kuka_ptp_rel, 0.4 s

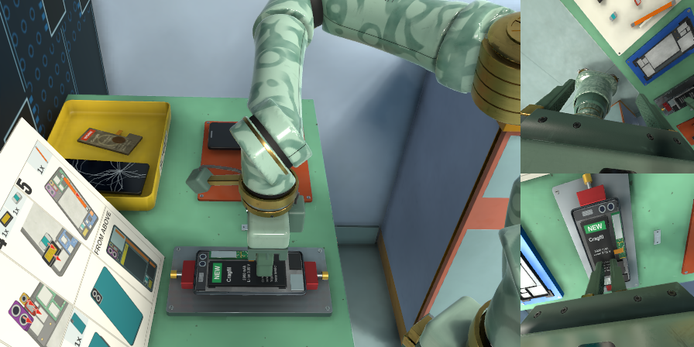R joints 89 82 -88 132 112 -100 115, 370 -348 50, -1 0 -100, -57 -82 0, 12. L joints 113 7 -88 102 138 -111 131, 410 -36 180, 0 0 -100, 0 -100 0, 110. Torso joints 238. Base. Camera 648 -7 612, -45 -58 -67, -81 58 4

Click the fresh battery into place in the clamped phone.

R: PTP_REL {A1 -0.73, A2 -1.87, A3 0.42, A4 -5.34, A5 -0.27, A6 0.83, A7 -3.82}
R: GRIP(11.6)
L: PTP_REL {A1 0.02, A2 0.03, A3 0.01, A4 0.08, A5 0.00, A6 0.02, A7 0.04}
